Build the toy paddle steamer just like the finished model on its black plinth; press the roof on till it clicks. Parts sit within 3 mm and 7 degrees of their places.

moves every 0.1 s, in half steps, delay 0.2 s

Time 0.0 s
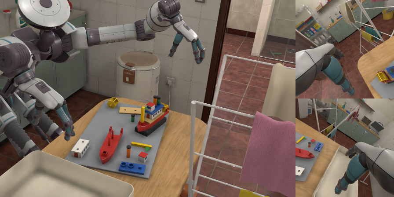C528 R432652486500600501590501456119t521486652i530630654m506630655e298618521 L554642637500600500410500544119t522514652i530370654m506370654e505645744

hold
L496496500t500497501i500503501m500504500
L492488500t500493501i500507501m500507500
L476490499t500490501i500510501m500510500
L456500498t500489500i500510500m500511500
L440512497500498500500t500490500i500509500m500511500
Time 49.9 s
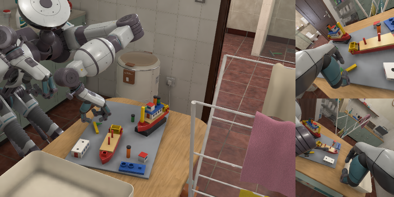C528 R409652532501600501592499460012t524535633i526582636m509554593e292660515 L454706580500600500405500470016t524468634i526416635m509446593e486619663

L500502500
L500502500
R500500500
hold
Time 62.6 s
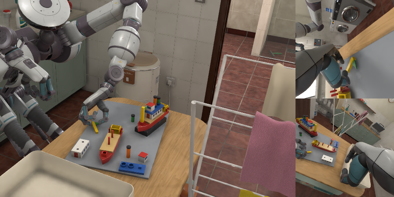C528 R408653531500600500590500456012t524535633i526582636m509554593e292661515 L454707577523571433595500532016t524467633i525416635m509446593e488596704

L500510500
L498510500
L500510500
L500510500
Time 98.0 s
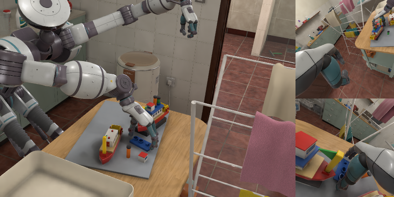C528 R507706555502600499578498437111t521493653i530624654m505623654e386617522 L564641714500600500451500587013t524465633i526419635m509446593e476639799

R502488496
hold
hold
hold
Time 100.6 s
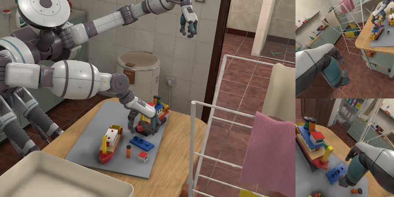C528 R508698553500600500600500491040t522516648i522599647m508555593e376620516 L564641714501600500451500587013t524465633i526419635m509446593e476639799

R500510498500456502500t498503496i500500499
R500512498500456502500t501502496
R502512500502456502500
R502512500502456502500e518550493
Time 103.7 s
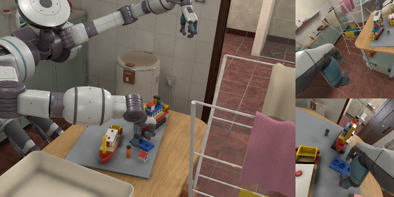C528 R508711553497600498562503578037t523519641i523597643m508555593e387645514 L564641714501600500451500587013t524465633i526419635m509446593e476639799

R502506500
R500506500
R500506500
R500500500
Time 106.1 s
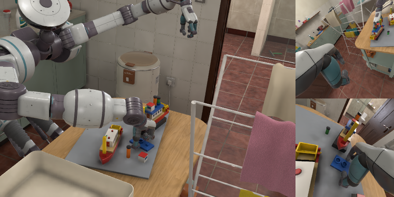C528 R508715553497600498562503578026t524526635i525589635m508554586e387646514 L564641714501600500451500587013t524465633i526419635m509446593e476639799

R468434502500532500500
R446422505502548500500m500500496
R428422504504560500500
R422426504504564500500e393442488
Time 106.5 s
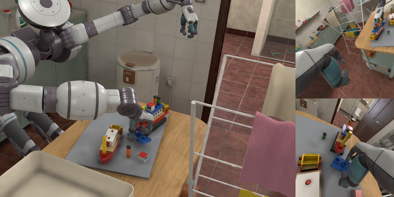C528 R503704554497600499574503567026t524526634i525589635m509554582e381640513 L564641714500600500451500587013t524465633i526419635m509446593e476639799

R420434502504566502500m500502499e396454492
R414444497504568502500e394468494
R413460487504566500500
R430502470502558500500
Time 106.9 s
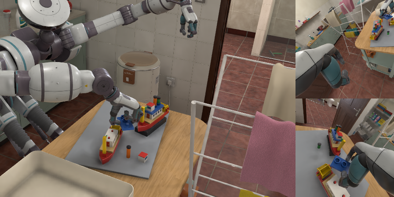C528 R489690554496600502595503531026t524526634i525589635m509555579e358628510 L564641714501600500451500587013t524465633i526419635m509446593e476639799

R454542455502546502500
R478550457502526502500
R494534468500510502500
R499516482
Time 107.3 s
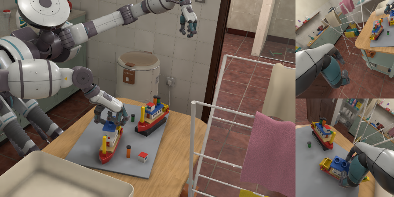C528 R473691548499600506599502486027t524526634i525589636m509556579e341628509 L564641714501600500451500587013t524465633i526419635m509446593e476639799

R498506494
hold
R500502500
hold
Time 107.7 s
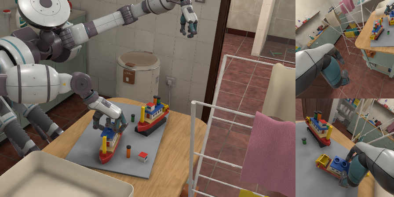C528 R473694544498600506599503484027t524526634i525589636m509556579e339630508 L564641714501600500451500587013t524465633i526419635m509446593e476639799

hold
hold
hold
R502500498502500498500
R504502498508500492500
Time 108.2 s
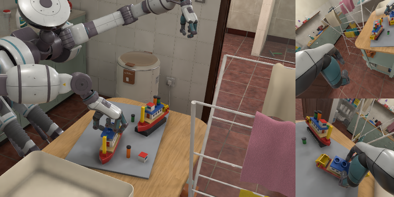C528 R473694544498600506599503484027t524526634i525589636m509556579e339630508 L564641714501600500451500587013t524465633i526419635m509446593e476639799

R504506498509500490500
R500508498
R500508500502500498500
R500508500
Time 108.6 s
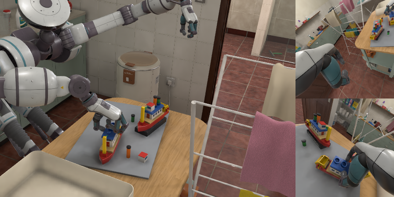C528 R474695544503599510599499484027t524526634i525589636m509556579e337632508 L564641714501600500451500587013t524465633i526419635m509446593e476639799

R500508500
R500508500
R500508500
R500508500
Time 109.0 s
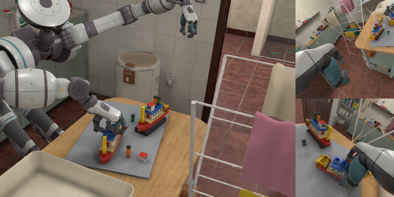C528 R473697544503599510599499484027t524526634i525589636m509556579e336633508 L564641714501600500451500587013t524465633i526419635m509446593e476639799

R500506500
hold
hold
Rt501517494i503483493
Rt502520493i504479492
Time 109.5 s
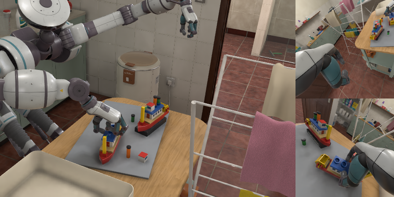C528 R473698544503599510599498484027t524526634i525589636m509556579e336633508 L564641714501600500451500587013t524465633i526419635m509446593e476639799

R500506500t502521493i504479491
R500508500
R500512500
R500514500
R500518500
R500522500
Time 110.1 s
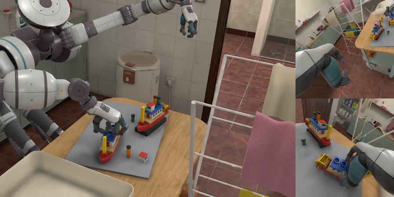C528 R473698544503599510599498484027t525526634i526589635m509556579e337633508 L564641714501600500451500587013t524465633i526419635m509446593e476639799

R500526500
R500528500
R500532500
R500534500
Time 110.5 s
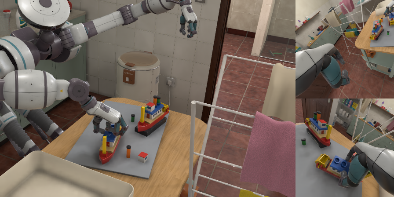C528 R473698544504599510599498484027t525526634i526589635m509556579e337633508 L564641715501600500451500587013t524465633i526419635m509446593e476639799

R500538500
R500542500e504516496
R502502498500500502500e500498500
R502500498
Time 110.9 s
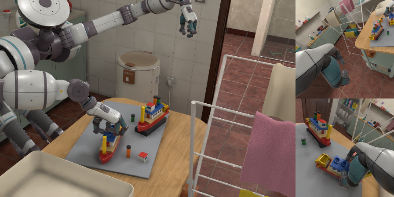C528 R473698544504599510599498484027t525526633i526590634m509556579e337633508 L563640715501600500451501587013t524465633i526419635m509446593e476639799

hold
hold
hold
hold
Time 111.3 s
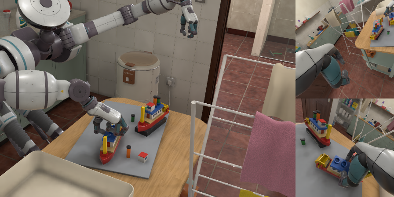C528 R474698544503599510599498484027t525526634i526589635m509556579e337633508 L564641714500600500451500587013t524465633i526419635m509446593e476639799

hold
R500500500
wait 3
Rt501514495i502486495
R498502500t500503499i500496499
R498502502t500499500i500501500
hold
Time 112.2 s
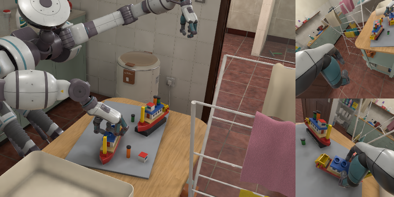C528 R474698544503599510599498484027t525526634i526589635m509556579e337633508 L564641714501600500451500587013t524465633i526419635m509446593e476639799

Rt500498500i500501500
Rt500498500i500501500
Rt499495504i499503503
R498502500t497496506i498505507m500499505
Ri497505507m500498509
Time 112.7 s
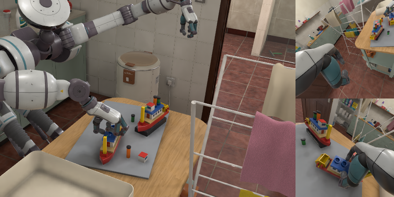C528 R474698544503599510599498483030t524524634i526592635m509556579e337633508 L564641714501600500451500587013t524465633i526419635m509446593e476639799

Ri498502503m500498509
Rm499500507
R502496500i500499499m499500505
R500494500t501500499m500500504
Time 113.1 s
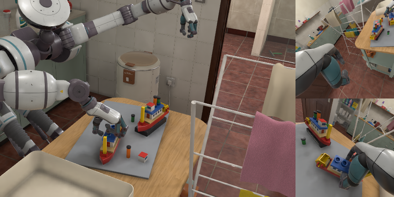C528 R473699544503599510599498484036t522520640i523597642m509554587e336633508 L564641714501600500451500587013t524465633i526419635m509446593e476639799

R500494500i500499499
R500492500t501500500
R500484498
R500468500500498500500
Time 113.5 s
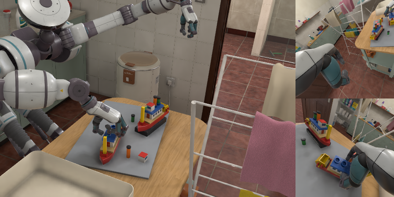C528 R473698544503599510599498484035t522520639i523596641m509554592e336633508 L564641714501600500451500587013t524465633i526419635m509446593e476639799

R503438510500490500500
R512420531498482500500
R526434568496474498500e540466508
R540460600494468498500e566466510
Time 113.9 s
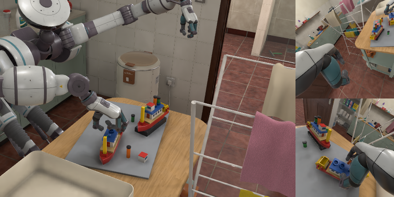C528 R474690545503599510599498487034t523520640i523596641m509554593e336630508 L564641714501600500451500587013t524465633i526419635m509446593e476639799

R548486617494462498500
R549502621496460496500
R547516621496460494500
R546528617498460494500e593494517
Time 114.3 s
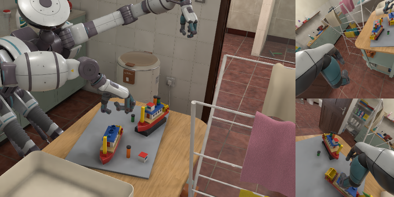C528 R481680564503600507599496510034t523520640i523596641m509554593e349622511 L564641714501600500451500587013t524465633i526419635m509446593e476639799

R544542613498460494500e595508517
R538560600498462494500e587518515
R528582572500468494500e572532510
R518588543500476496500e550544501
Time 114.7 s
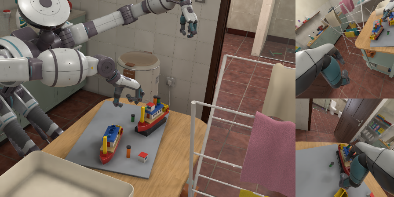C528 R491685589505600505592494539034t523520640i523596641m509554593e369619515 L564641714501600500451500587013t524465633i526419635m509446593e476639799

R507572518500486496500e526540495
R502546504e512526497
R498522500502498498500e498508496
R498510500e498504498
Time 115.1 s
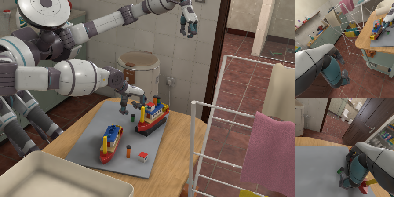C528 R496702600507600504583492555034t523520640i523596641m509554593e381626516 L564641714500600500451500587013t524465633i526419635m509446593e476639799

hold
hold
hold
hold
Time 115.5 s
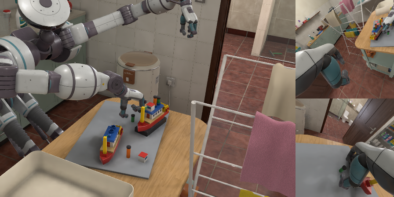C528 R496705600507600505582491556034t523520640i523596641m509554593e381627516 L564641714501600500451500587013t524465633i526419635m509446593e476639799

hold
R502504498t501502496i501498496
R502510496t501506494i501494495
R502518496t501509495i501495496
R500524498500502502500t501503497i501496498
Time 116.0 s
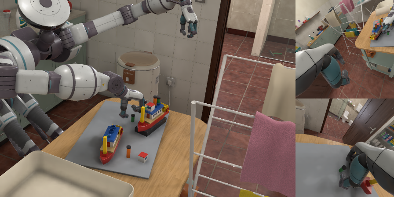C528 R496705600508600505582491556033t523521639i523595640m509554593e381628516 L564641714501600500451500587013t524465633i526419635m509446593e476639799

R500526500i500497499
R500522500500500500500t500499500i500496500
R500516500t500501500
R500510500t500503500i500499500
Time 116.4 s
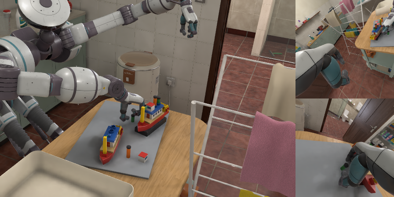C528 R496710599507600505583492555024t524527633i525588635m509554593e383629516 L564641714501600500451500587013t524465633i526419635m509446593e476639799

Rt500504499i500496499m500500499
Rt500501500i500499500m499500500
Ri500499500
Rt500501500i500501500m500500501
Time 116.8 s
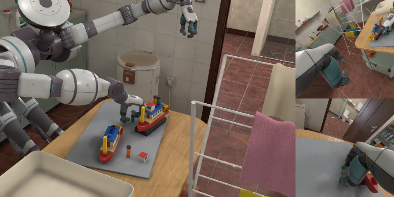C528 R496712599507600505583491555019t524530633i525585635m509554592e383630516 L564641714501600500451500587013t524465633i526419635m509446593e476639799

Rt500501500i500498500
Rt500504500i501495500
Rt500505500
Ri501495500
Rt500503500i500495500
Rt500502500i500495500
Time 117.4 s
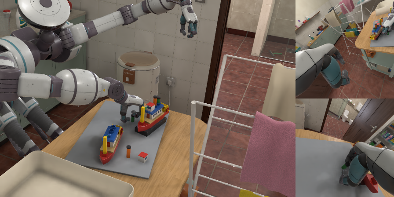C528 R496712599507600505583491555014t524533633i526581635m509554593e383630516 L564641714501600500451500587013t524465633i526419635m509446593e476639799

Rt500502500i501495500
Rt500503500i501495500
Rt500504500i501495500
Rt500504500i500495500
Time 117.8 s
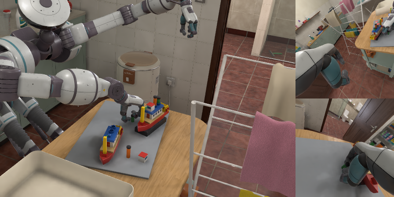C528 R496712599507600505583491555008t524536633i527575635m509554593e383630516 L564641714501600500451500587013t524465633i526419635m509446593e476639799

Rt500500499i500499499
Rt500502498i500497498m500500498
Rt500505497i501495496m500499496
Rt501506498i501494497
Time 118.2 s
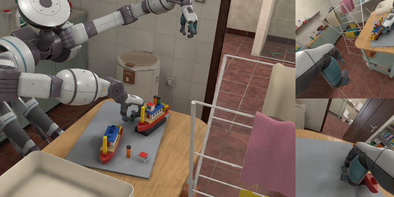C528 R496712599507600505583491555004t524538634i527571636m509554593e383630516 L564641714501600500451500587013t524465633i526419635m509446593e476639799

R500498500t501507498i501493497m500500496
R500486500m500500496
R500468500500504500500m500500496
R500444498500514500500m500500496
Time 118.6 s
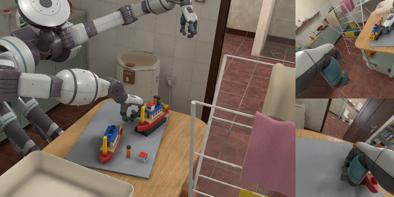C528 R496712599507600505583491555002t524539632i527571635m509553589e383630516 L564641714501600500451500587013t524465633i526419635m509446593e476639799

R498422498500526500500m500500496e481452509
R494398492500542500500e469434512
R489388479500554500500m500500497e461426516
R478396457500562500500e447436511
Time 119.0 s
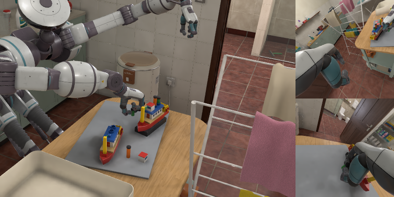C528 R496701599507600505588491547002t524539633i527570635m509554583e380623517 L564641714500600500451500587013t524465633i526419635m509446593e476638799

R468416432498566500500m500501498e438450505
R457450407498568500500e434472496
R450480393498568500500m500502498e434488490
R448508387500568502500e445502489
